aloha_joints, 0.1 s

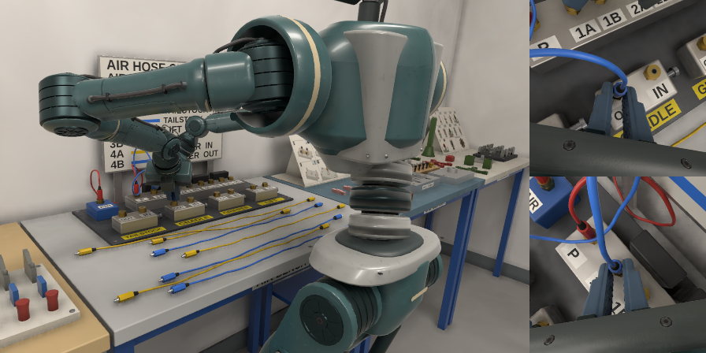R joints 73 -3 -90 39 92 -45 -24, 629 94 73, 29 49 -82, 87 -49 2, 13. L joints 76 46 -103 106 51 -38 37, 503 113 72, 46 -40 -80, -65 -76 1, 12. Torso joints 426. Base. Camera -397 653 408, 69 -68 -25, -69 -72 6
[1.318, 0.811, -1.795, 1.855, 0.887, -0.664, 0.653, 0.11, 1.277, -0.052, -1.575, 0.679, 1.606, -0.780, -0.427, 0.11, 0.426, 0.000, 0.000, 0.000]

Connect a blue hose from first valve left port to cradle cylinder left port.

[1.301, 0.793, -1.806, 1.824, 0.894, -0.657, 0.645, 0.00, 1.255, -0.081, -1.569, 0.617, 1.618, -0.790, -0.469, 0.00, 0.424, 0.000, 0.000, 0.000]
